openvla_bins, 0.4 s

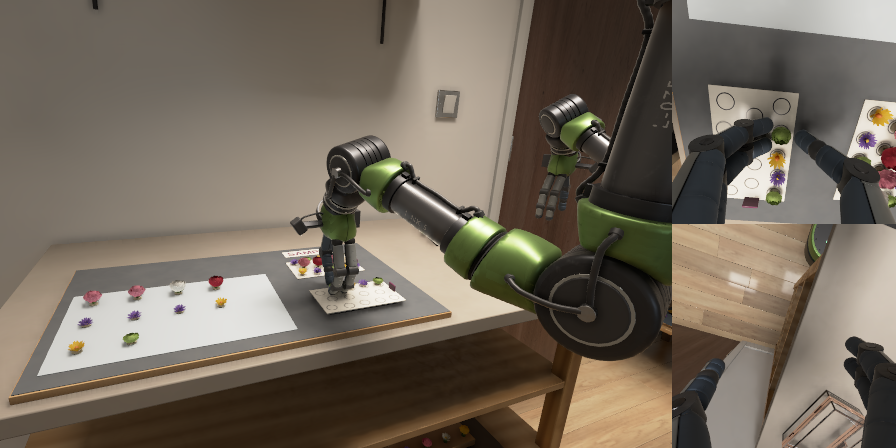R 547 -37 982, -4 96 27, -70 17 -69, 123, tips 0 -71 145, 12 70 146, -12 70 146. L -3 105 713, -4 96 28, -39 -27 88, 22, tips 0 20 146, 12 -19 146, -12 -19 146. Base. Camera 337, 4 -96 -28

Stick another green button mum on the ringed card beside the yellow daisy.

128 128 128 128 128 128 251 128 128 128 128 128 128 128 128 128 129 124 127 128 128 128 56 128 128 128 128 128 128 128 128 128 128 128 128
